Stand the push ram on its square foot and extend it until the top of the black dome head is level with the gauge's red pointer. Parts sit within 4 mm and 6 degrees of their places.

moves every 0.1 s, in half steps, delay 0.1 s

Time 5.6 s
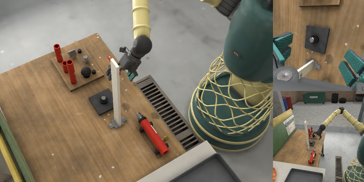C556 R481856513452587486580550534112e510775637

hold
hold
R521500488500498498492
R542500476500496496478e495506482
R555498465502494496500e476546480
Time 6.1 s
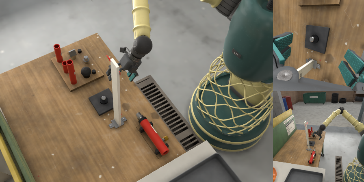C556 R483856512453587485580549534112e511774636

R557500461502494496500e460586477
R557504459502494494489e457602469
R560504451502494494500e462602455
R567506440500494494491e467604438
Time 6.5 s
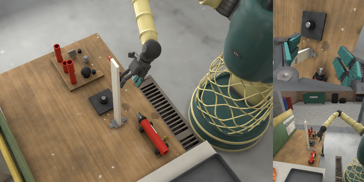C556 R495856504457589484580546538081e504789630

R569510430502494494500e476594422
R568514422502492494496e487576409
R567516414501490492500e496556404
R563516409501490492500e506530401
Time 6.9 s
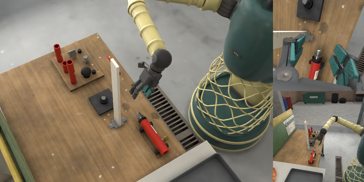C556 R510858489462591483580541543069e499809614

R553520409501492492500e512514407
R547520412502492494500e515512412
R536516429500494494500
R526512448500496496500
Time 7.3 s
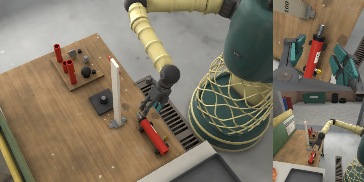C556 R521862470469593483580536549069e501813593

R516508471
hold
hold
hold
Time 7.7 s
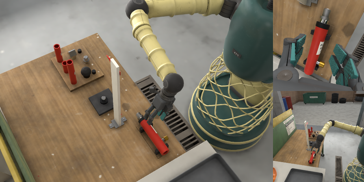C556 R525864462471594482580534550069e503814586

R501514488
R502530476
R503548464
R501556458
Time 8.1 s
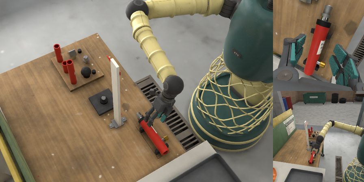C556 R525867460471594482579534550069e503816583

R499562462498498498500
R492558473
R491544485
R493528493
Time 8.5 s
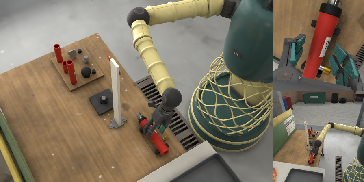C556 R524880452472594482580534550069e505822577

R498514496
hold
hold
R500500502500500500460
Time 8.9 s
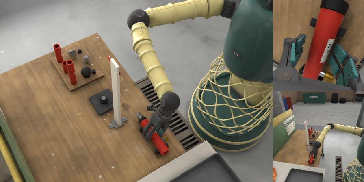C556 R523884451472594481579534550069e505824576

R500500502500500500460
R500500500500500500460
R500500498500500500460
R500498500500500500490
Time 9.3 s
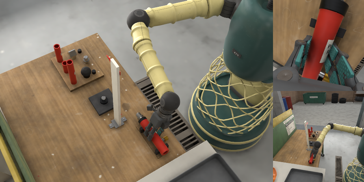C556 R523884451472594481579534550041e505824576

R500498500500500500490e500504500
R500498500500500500490e500504500
Re500502500
hold
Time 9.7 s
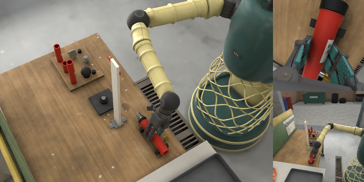C556 R523884451472594481579534550041e505825576

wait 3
R502476500
R500450502500500502500
R493422515503496510500
R487402533508490519500
R480418546512484525500e498446524
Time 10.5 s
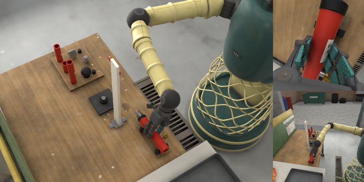C556 R522877452470594482578535552041e505820577

R476442550512482529500e496454530
R474462552513484531500e497456532
R474464552515484531500e499456532
R476464552515482531500e499456534
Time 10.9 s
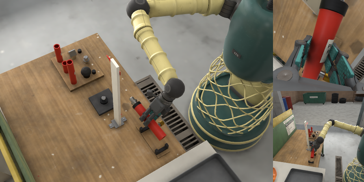C556 R517865462453587486562544564041e504809584

R474464550513482531500e499458536
R474464550513484531500e499460538
R474466550515484531500e501462538
R474468548515482531500e501466538
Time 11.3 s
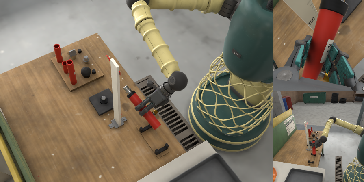C556 R511860473436575487542549577041e504801592

R472468546515482531500e501466540
R468470545513484531500e501466542
R467472543512484529500e503468542
R465474539512482529500
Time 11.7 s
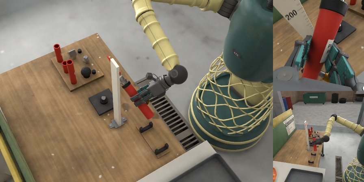C556 R503855483422560485519547586041e504794600

R463474537513482531500
R461476535515484531500
R460478531515484531500
R456480528513482531500
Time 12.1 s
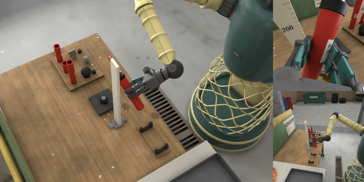C556 R494851492412543479497539592041e504789610

R452484526512482529500
R447486520512484529500
R445488517513484531500
R445490515513482531500
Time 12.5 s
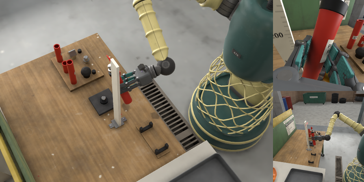C556 R483849497408526470477526594041e504787620

R443490515513482531500
R441492513512484529500
R445496509512484525500
R456504506508488519500
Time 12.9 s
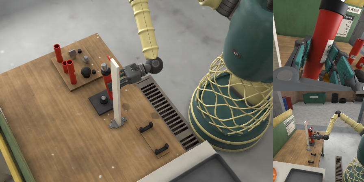C556 R470849500409508460460509591041e504788627

R470506502503494514500
R486504499
R498494498500500502500
hold
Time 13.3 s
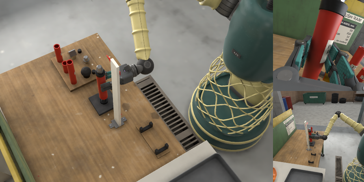C556 R462852500411501454454500589041e503790630

hold
hold
hold
R504494500
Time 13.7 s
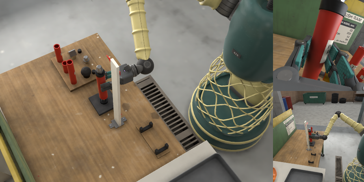C556 R462852500411502454454500589041e503790630

R504498500498498504500
R506502502
R504502502498500504500
R504502502
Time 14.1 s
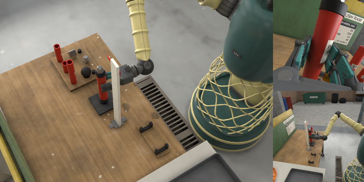C556 R463853500411500454454500589041e503791630

R504504500500500502500
R504504500
R502504500
R502504500
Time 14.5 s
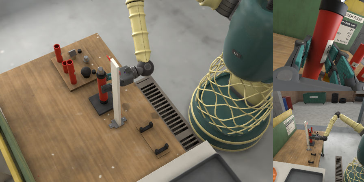C556 R463855500411500454454500589041e503792629

R502502500
R504502500
R504502500e500500494
R502502502e501500490
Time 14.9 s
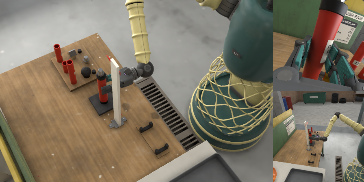C556 R463858500411500454454500589041e502794628

R502502502
R504504500
R502504500
R502504500
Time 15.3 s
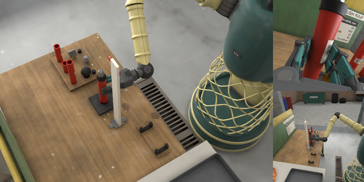C556 R463860500411500454454500589041e502794627

hold
R502502500
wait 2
R502504500500500500531
R502500500
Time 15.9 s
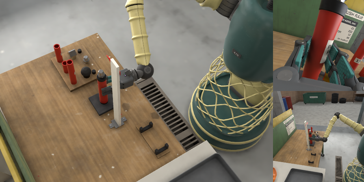C556 R463860500411499454454500589041e502795626

hold
R500496500
hold
hold
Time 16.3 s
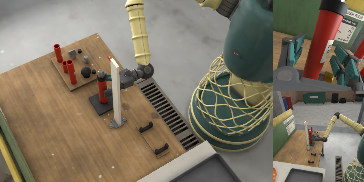C556 R463860500411499454454500589072e502795626

hold
hold
R521496510
R542492525500500498497
R548484548502502494500
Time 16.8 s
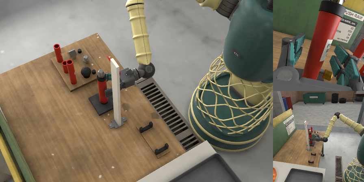C556 R466860502411499454454500589072e502795627

R538478567503506488494
R498472578506510477500
R459470584508514471496
R435470584509516467500
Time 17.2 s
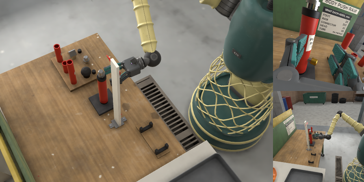C556 R469855517410512459459503591062e504791641

R428474578509516465497
R422476573509516465500e530476572
R419482569509514467500
R415486565509516467500
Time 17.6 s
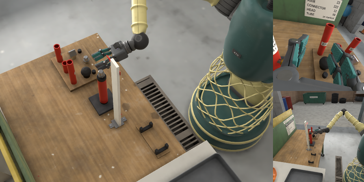C556 R453850534412537471470506595057e511787661

R415490563507516465497
R413490559507516465500
R411492559509516467500
R410498556509514467500
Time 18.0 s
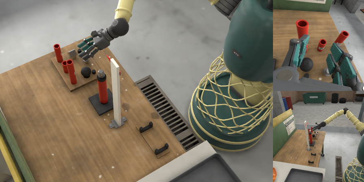C556 R434848548422560483483506598054e514784668

R410498554509514467500
R412498551510514469500
R418498547508514471500
R437500535506512477500
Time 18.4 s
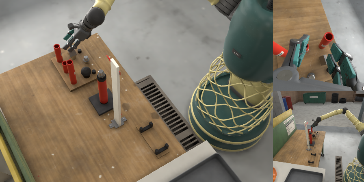C556 R414849560438578495494502600054e514782664

R456500526505508486500
R479500512503504494500
R496496502
hold
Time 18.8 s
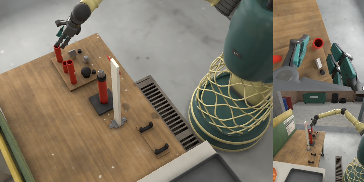C556 R406849565446584500499500600054e511783658

R502498500
R498502500
R490516499
R482532499
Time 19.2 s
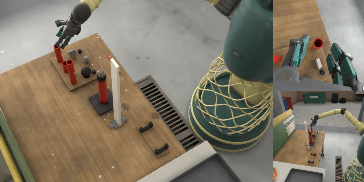C556 R405849565445584500499500600054e511783657

R472548498
R468554499
R474544500
R482528499
